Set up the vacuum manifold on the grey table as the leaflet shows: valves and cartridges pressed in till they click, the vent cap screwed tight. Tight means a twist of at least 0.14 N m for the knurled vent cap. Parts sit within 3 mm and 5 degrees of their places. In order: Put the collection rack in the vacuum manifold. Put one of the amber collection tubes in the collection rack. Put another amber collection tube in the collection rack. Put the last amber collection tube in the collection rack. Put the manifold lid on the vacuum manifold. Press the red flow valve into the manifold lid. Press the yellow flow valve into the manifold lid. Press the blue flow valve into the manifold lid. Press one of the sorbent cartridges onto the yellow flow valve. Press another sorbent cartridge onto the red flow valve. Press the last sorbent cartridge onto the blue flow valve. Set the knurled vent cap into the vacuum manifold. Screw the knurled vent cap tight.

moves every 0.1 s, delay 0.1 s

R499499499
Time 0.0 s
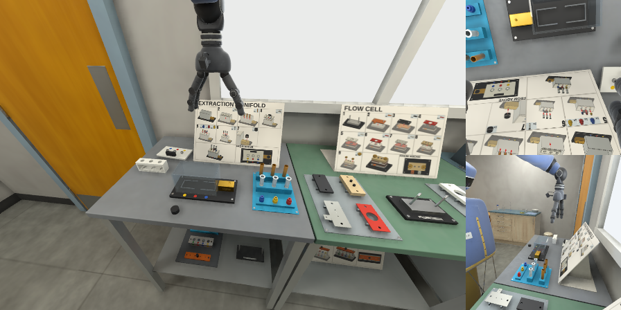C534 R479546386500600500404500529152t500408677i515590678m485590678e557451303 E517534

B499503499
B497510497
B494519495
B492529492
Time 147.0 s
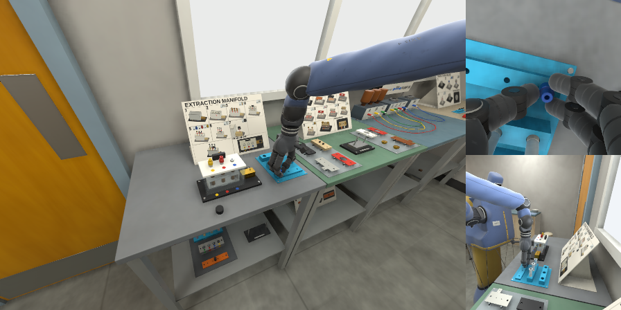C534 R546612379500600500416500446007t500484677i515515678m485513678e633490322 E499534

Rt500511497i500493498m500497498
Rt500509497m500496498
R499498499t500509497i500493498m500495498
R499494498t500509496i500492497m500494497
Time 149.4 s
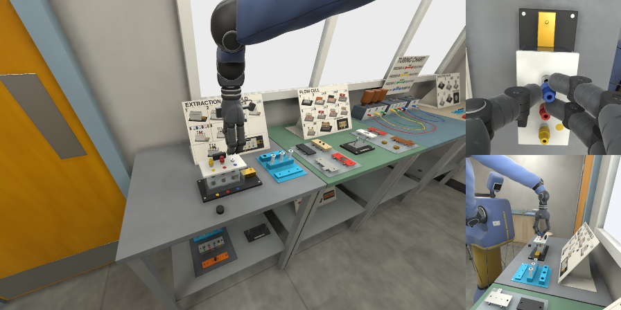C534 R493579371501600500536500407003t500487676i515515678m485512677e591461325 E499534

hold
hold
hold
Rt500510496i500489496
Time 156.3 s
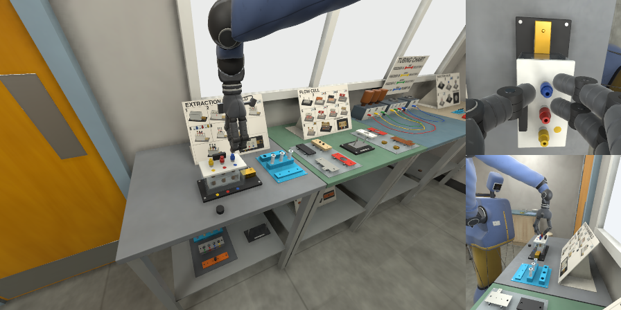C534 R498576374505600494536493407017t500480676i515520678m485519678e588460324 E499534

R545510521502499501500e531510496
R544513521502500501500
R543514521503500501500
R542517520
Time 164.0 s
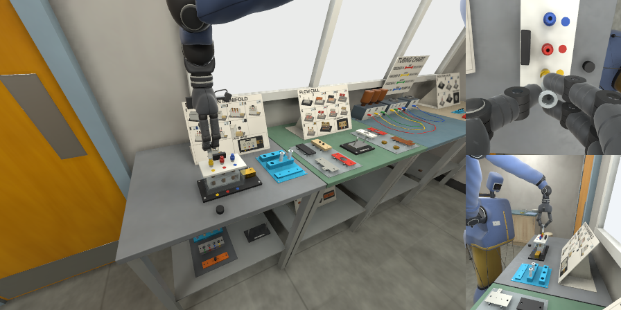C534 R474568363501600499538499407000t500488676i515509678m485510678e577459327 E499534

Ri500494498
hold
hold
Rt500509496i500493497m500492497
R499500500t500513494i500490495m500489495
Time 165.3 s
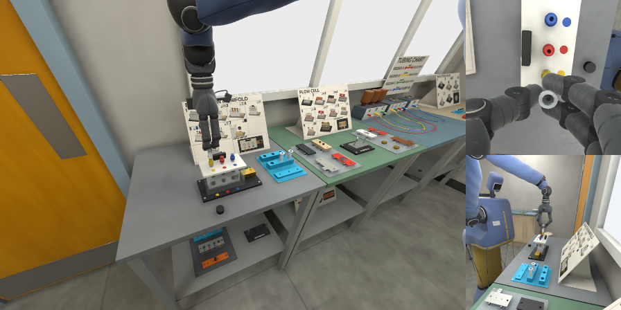C534 R474569363501600499538499407000t500489675i515508677m485509677e577460328 E499534

R499507499
R499506499
R499506499
R499499499
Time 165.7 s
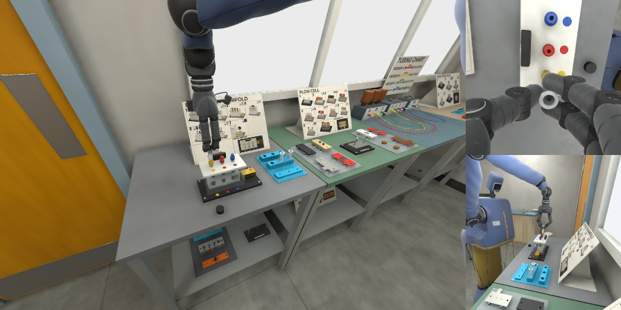C534 R474571363501600499538499407000t500489675i515508677m485508677e577461329 E499534

hold
hold
hold
hold
hold
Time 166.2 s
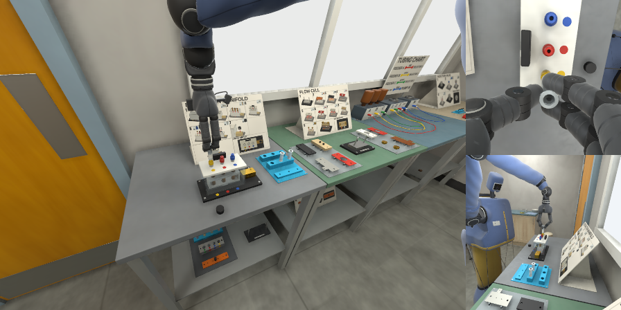C534 R474570363501600499538499407000t500489675i515508677m485509678e577461329 E499534

hold
R499502499t500507497i500495497m500495497
R499506499t500496499i500505499m500505499
R499509499t500488501i500513500m500513500
R499512499t500487502i500515502m500514501
R499510499t500489502i500515502m500514502
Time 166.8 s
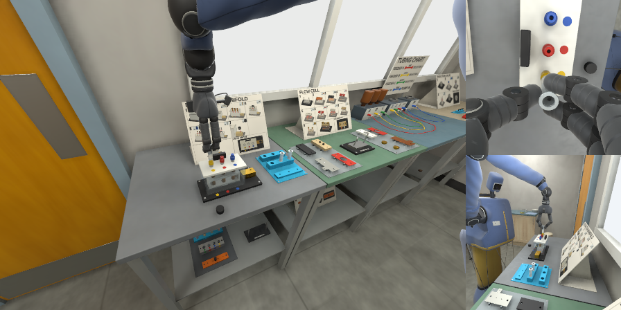C534 R474572363501600499538499407003t500485675i515511676m485512676e577462330 E499534

R500505497t500496501i500507501m500506501
R501500495i500501500m500501500
R500492495m500499500
R499484497
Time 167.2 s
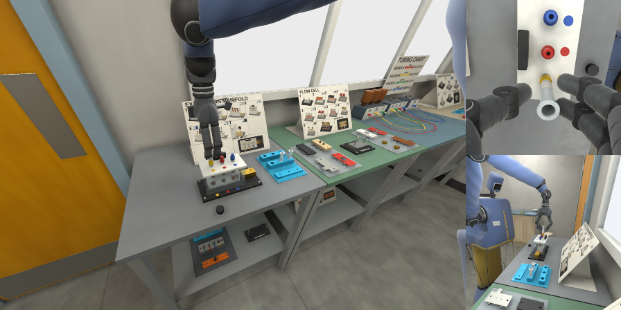C534 R474575362501600499538499407026t500476677i515524678m485524678e578463330 E499534

R499477499
R499472499
R500470500e500486485
R505472502
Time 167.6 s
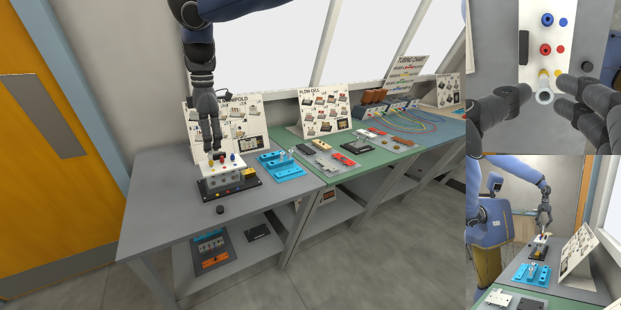C534 R474566362501600499538499407024t500476677i515523678m485523678e578459327 E499534

R519481508e512491487
R533491516e520488481
R543500521e525492482
R546505521e529501490
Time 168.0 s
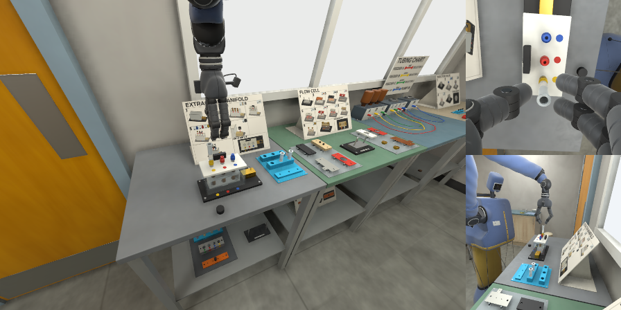C534 R483559366501600499538499407024t500476677i515523678m485523678e583454319 E499534

R547510522501500500500e531508496
R547512522e530510498
R546514521e528511499
R544515521e526512500
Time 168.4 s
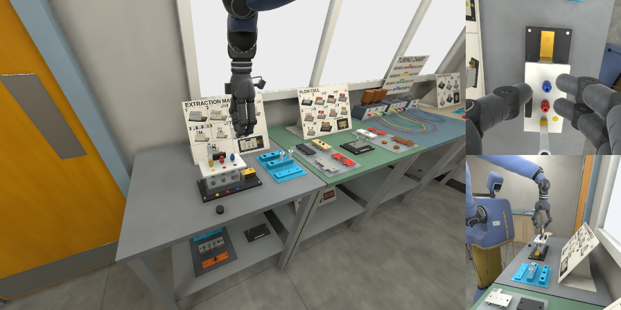C534 R503562376500600499538499407024t500476677i515523678m485523678e596456316 E499534

R544517521e525513501
R545518521e529520505
R544520520
R543522520
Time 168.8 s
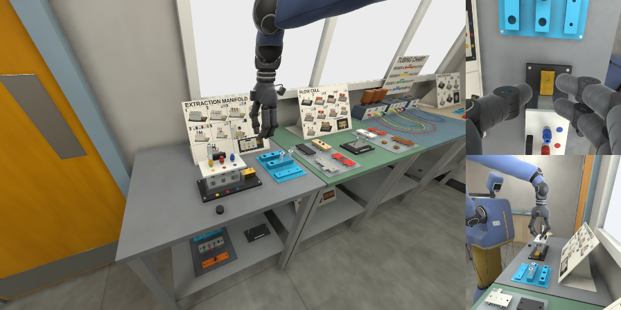C534 R523570386500600499538499407024t500476677i515523678m485523678e608462316 E499534

R541524519
R540527519
R536531517
R530533514e517520506
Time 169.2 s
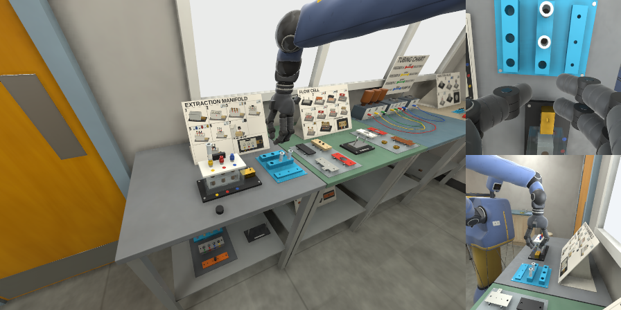C534 R541581394500600499538499407024t500476677i515523678m485523678e618470318 E499534

R518528508e511515505
R508519503e507511505
R501509500e504506504
R499502499501501500500e502503502
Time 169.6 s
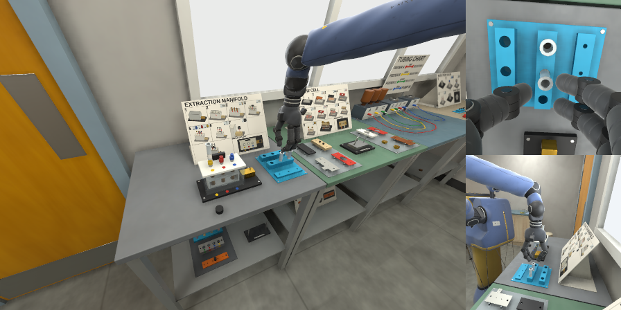C534 R550593399500600499538499407024t500476677i515523678m485523678e622477320 E499534

Re502502500
hold
hold
R499502499t500503499i500498500m500498500
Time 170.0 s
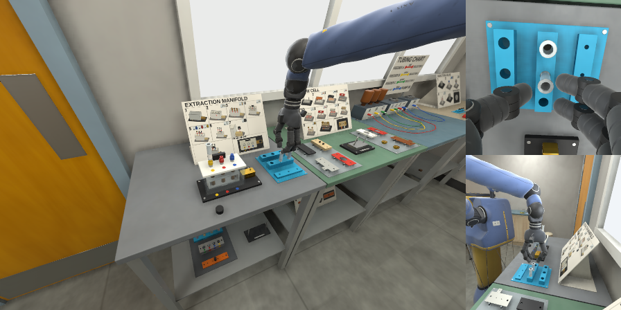C534 R551594399500600500537500407024t500476677i515523678m485523678e623477320 E499534

R499506499501499500500t500501500
R500508499t500504499m500497499e505511506
R500509499t500499500i500501500m500501500e506515508
R499510498t500499500i500500501m500500501e507517509
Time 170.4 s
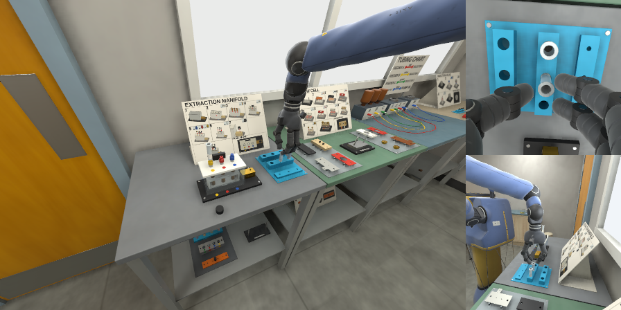C534 R551597399500600501538501408021t500478676i515521678m485521678e624479321 E499534

R499509499t500499501m500501501e506517509
R499508499i500499500e504513507
R499507499e501509505
Re500505504
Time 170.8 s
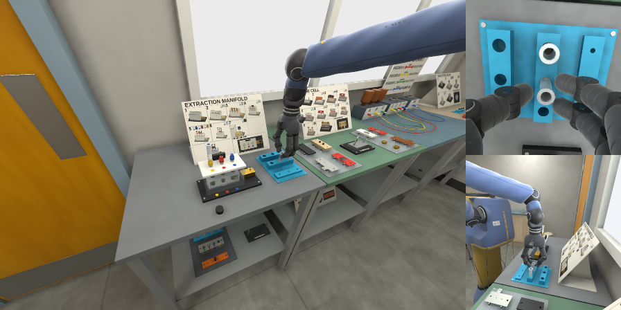C534 R551601399500600501538501407022t500477677i515522679m485522678e626484323 E499534

hold
R499498498500500500500
R499499499
Rt500505500i500496500m500495500
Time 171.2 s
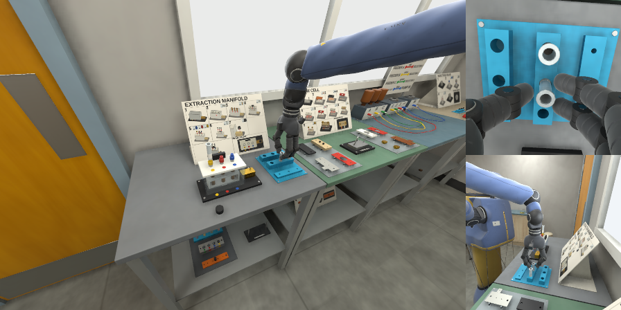C534 R551602399500600501538501407021t500477677i515521678m485522678e626485324 E499534

Rt500506500i500495500m500494500
Rt500506500m500494500
Rt500506500i500495500m500494500
Rt500506500i500495500m500494500
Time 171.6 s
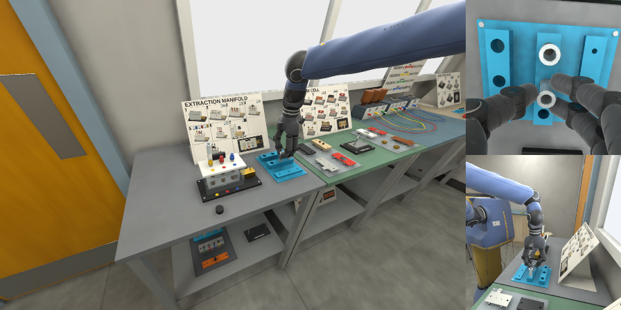C534 R551602399500600500538500407010t500483677i515516678m485516679e626485324 E499534

Rt500506500i500495500m500494500
Rt500500499i500495500m500499499
Ri500495500
Rt500503499i500499500m500496499
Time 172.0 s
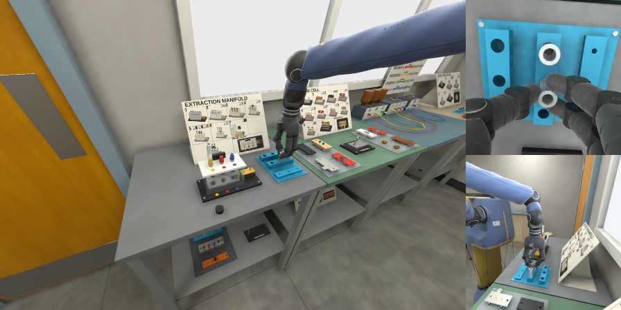C534 R551602399500600500538500407004t500486677i515511678m485514679e626485324 E499534

Rt500507498i500499499m500494498
Rt500511497i500497498m500491498
Rt500511496i500495497m500490496
R499498498t500508497i500496498m500491497
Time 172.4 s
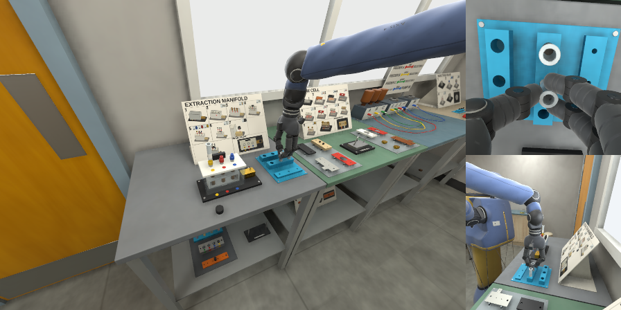C534 R551602399500600500538500407001t500489677i515509678m485514679e626485324 E499534

R499493498t500506498i500497499
R499488499
R499482499
R498477499i500498499
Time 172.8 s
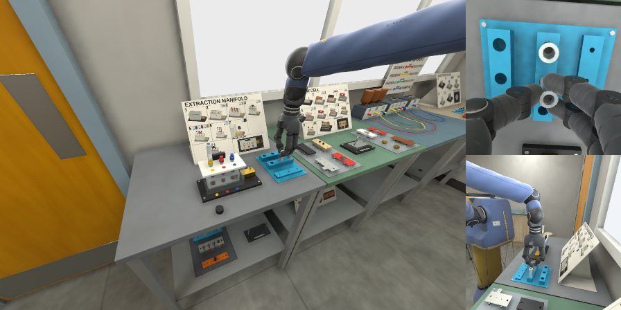C534 R551599399500600501538501407000t500488677i515509677m485514679e626484323 E499534

R494469497
R489464494
R478462488e486480494
R467465484
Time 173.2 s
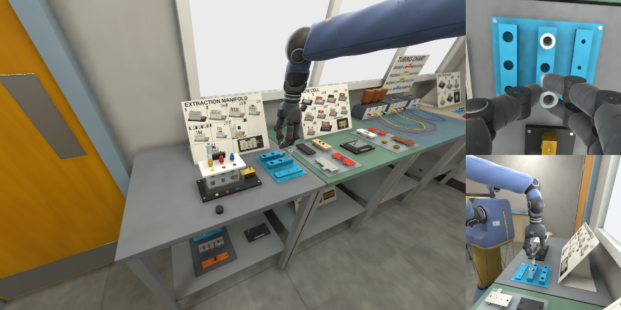C534 R548586397500600501538501407000t500488677i515509677m485514679e625479320 E499534

R460469480
R458473479t500507496
R457476479t500508496i500497499m500490496e477485502
R455478478t500509496m500489496e474483501
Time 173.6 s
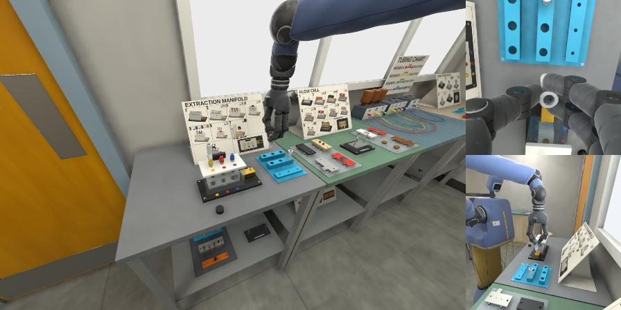C534 R531574389500600501538501407000t500489677i515509677m485514679e617471319 E499534

R454480477e469475494
R455482477499500500500e469477494
R455483477e472485499
R454485477e475491504
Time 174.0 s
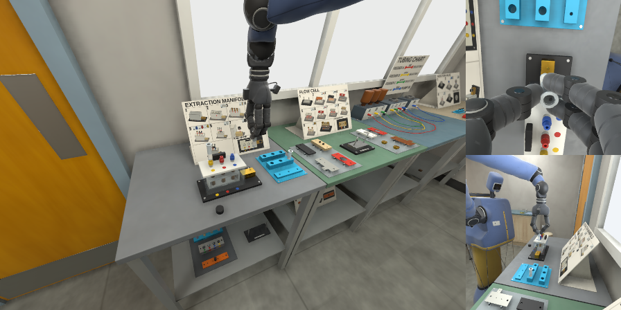C534 R512566380501600501538500407000t500489676i515508677m485514679e604460317 E499534

R453487477e474493505
R453490477e473494506
R456496478
R461502480
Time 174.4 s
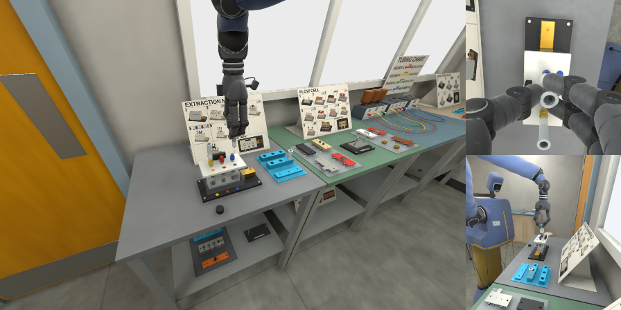C534 R493562371501600501538500407000t500489676i515508677m485514679e591456318 E499534

R475508487
R490511494
R498508498
Rt500506498i500499499m500491496
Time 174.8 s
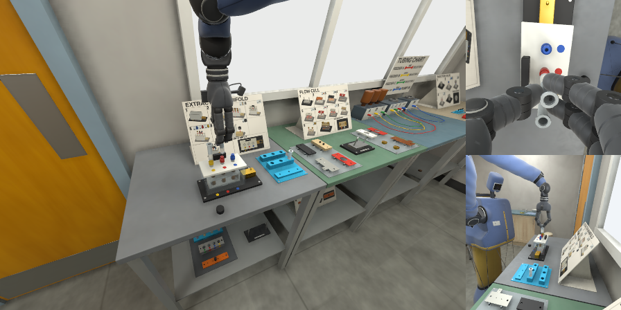C534 R484566366501600500538500407000t500489676i515508677m485514679e585457322 E499534

hold
Ri500499500
Rm500491497
R499501501497500500500
